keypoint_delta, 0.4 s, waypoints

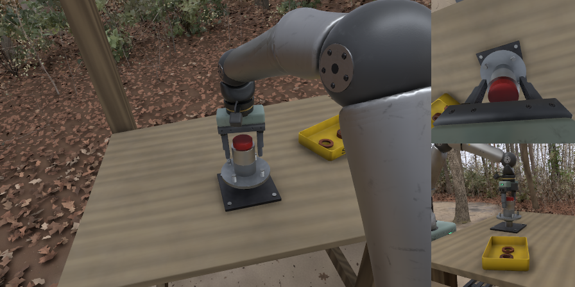R 18 413 582, 0 100 1, -100 0 6, 72. Base. Camera 539, -7 54 84, 99 13 0

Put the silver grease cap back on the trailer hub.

R500496500505500499495500501 B500500500
